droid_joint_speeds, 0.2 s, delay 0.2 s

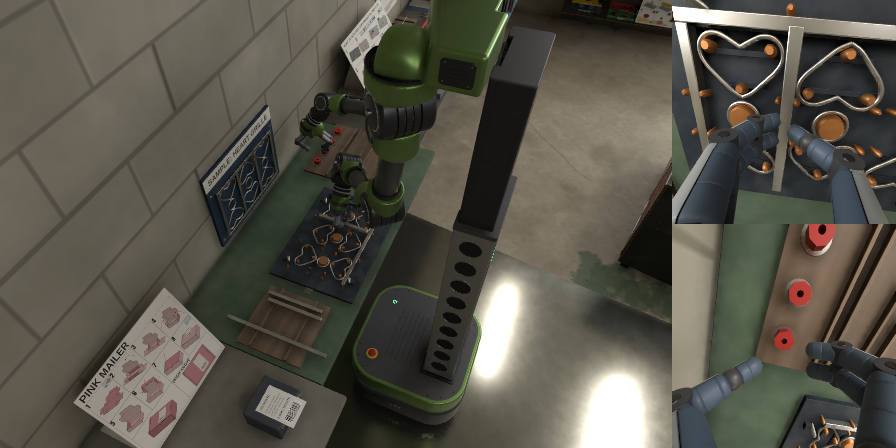R joints 12 14 62 27 -48 132, 571 -291 873, -6 -2 -100, -92 -39 6, 42, tips 0 -30 129, 12 29 131, -12 29 131. L joints -49 4 69 -23 -101 -40, 334 -18 846, 0 -8 -100, 1 100 -8, 6, tips 0 12 144, 12 -11 147, -12 -11 146. Torso joints 833. Base. Camera -174 1029 2211, 29 -58 -76, -91 -42 -4

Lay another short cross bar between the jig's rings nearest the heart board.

[0.00, 0.00, 0.00, 0.00, 0.00, 0.00, 0.67, 0.000, 0.000, 0.000, 0.000, 0.000, 0.000, 0.000, 0.000, 0.000, 0.08, 0.07, -0.14, 0.07, 0.06, 0.02, 1.00, 0.000, 0.000, 0.000, 0.000, 0.000, 0.000, 0.000, 0.000, 0.000, 0.000, 0.000, 0.000, 0.00]
